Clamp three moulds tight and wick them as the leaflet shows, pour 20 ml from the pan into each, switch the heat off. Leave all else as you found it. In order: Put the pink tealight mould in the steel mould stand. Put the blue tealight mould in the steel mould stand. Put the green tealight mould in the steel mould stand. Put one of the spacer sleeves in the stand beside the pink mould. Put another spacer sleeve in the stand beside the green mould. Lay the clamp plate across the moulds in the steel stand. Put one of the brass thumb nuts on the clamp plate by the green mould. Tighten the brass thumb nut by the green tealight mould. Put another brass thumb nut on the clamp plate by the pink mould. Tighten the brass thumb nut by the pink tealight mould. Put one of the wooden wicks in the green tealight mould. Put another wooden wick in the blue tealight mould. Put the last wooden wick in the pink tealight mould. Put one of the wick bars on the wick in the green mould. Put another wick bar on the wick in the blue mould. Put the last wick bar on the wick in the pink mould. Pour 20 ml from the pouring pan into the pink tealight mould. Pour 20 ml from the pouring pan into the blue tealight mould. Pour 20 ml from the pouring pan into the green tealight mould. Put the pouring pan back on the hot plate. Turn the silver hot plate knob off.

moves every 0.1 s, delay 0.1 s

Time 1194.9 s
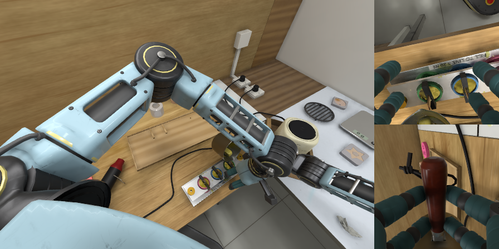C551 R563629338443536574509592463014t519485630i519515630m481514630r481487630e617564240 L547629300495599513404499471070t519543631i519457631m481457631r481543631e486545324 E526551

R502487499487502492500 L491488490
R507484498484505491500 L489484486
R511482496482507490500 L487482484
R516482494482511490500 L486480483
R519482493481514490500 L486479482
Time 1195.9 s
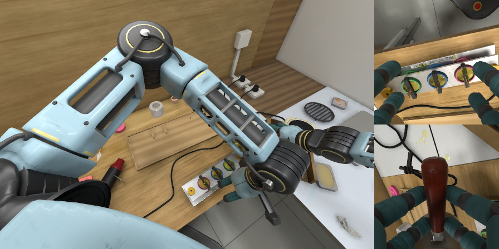C551 R577618335476576560508563423014t519485630i519515630m481514630r481488630e612529246 L538615288496599513404500471070t519543631i519457631m481457631r481543631e483537325 E526551

R518487491481518497500e505503493 L494491492
R519486492481518498500e506510496 L496495496
R519486492481518499500e506513498
R519486493481517500500t500525488i499464477m499461472r499536475e505514501
R519486493482517502500e503514504
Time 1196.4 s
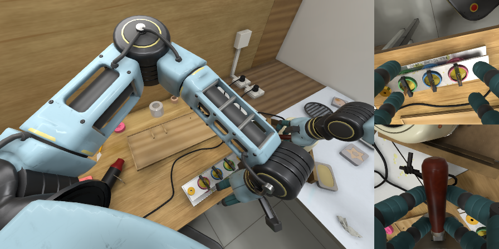C551 R586613331493591540487539409014t519485630i519515630m481514630r481488630e613528244 L536612286496599513404500471070t519543631i519457631m481457631r481543631e482535325 E526551

R518486493482518503500e500511507
R518487493482519504500e496505510
R518487494483519504500
R519487494484519504500
R519487493487520505500
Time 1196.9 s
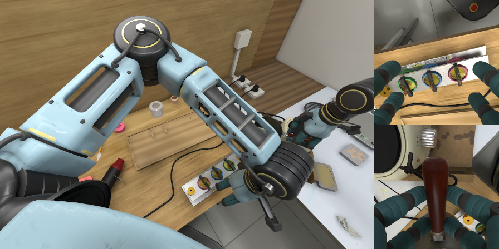C551 R596607327496599514459512410014t519485630i519515630m481514630r481487630e613531247 L536612286495599513404499471070t519543631i519457631m481457631r481543631e482535325 E526551

R519487492490522504500
R519487490493524503500
R518487490496524502500
R517488489498525501500
R516490490499525501500
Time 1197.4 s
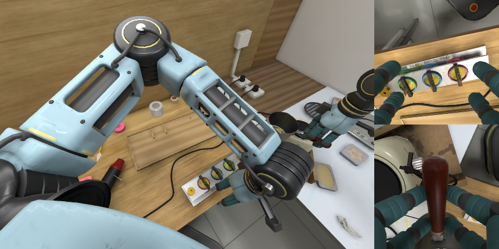C551 R603603324495600506433501426014t519485630i519515630m481514630r481487630e613531246 L536612286495599513404499471070t519543631i519457631m481457631r481543631e482535325 E526551

R516493491500526500500
R515495492500525500500
R513497494500525500500
R512498495500525500500e505507494
R512498497501525500500e505509495
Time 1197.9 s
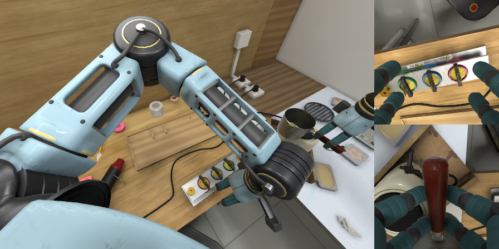C551 R610601320497600507410500456014t519485630i519515630m481514630r481487630e615530242 L536612286495599513404499471070t519543631i519457631m481457631r481543631e482535325 E526551

R512499498501525500500 Le500497499
R510499498501524500500
R508498499500521500500
R506498500500516500500
R504498500501511499500
